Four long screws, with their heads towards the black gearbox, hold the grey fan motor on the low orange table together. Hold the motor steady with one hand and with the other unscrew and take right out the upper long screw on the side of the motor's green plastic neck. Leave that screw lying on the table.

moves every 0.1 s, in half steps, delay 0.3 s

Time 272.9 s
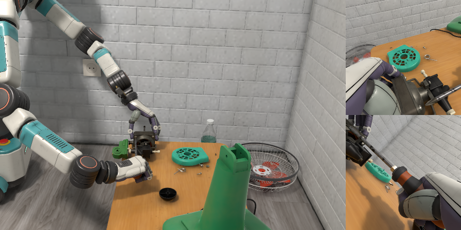C525 R485667488548584524572446543000t536578582i519532574m506528573r491526569l481529564e382608497 L479656543496588453400493496073t516492623i521403621m505405623r488405620l472409604e414593633

R472502495496502568500 L496510500
R470500494494502570500
R472496497494500570500 L496508502
R474492497494500568500
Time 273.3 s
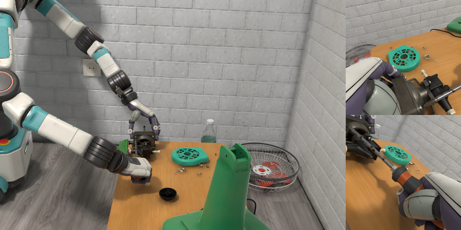C525 R477670488494598520589496545000t536578582i519532574m506528573r491526569l481529564e389590482 L479656543496588453400493496073t516492623i521403621m505405623r488405620l472409604e414593633

R476490499496502566500
R482490501497502550500
R490490505498500530500
R496496506499498514500
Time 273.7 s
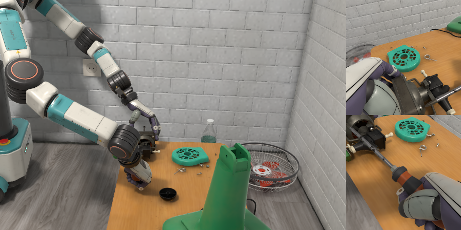C525 R470669486451586516582538544000t536578582i519532574m506528573r491526569l481529564e402586484 L479656543496588453400493496073t516492623i521403621m505405623r488405620l472409604e414593633

hold
hold
R500498502
hold
